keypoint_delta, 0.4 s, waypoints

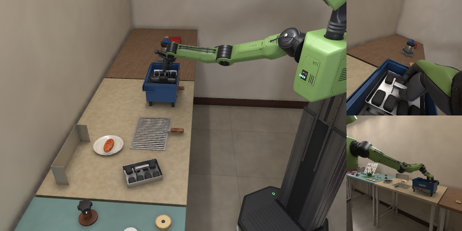R -59 807 1622, -24 97 7, 12 -4 99, 7, tips 16 36 124, 24 57 125, 7 57 125, -10 43 55. Base. Camera 945, 0 57 82, 100 1 0

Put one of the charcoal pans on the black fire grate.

R502500500499500496501500504t500499500i500501500m500501500r500500500 B500500500
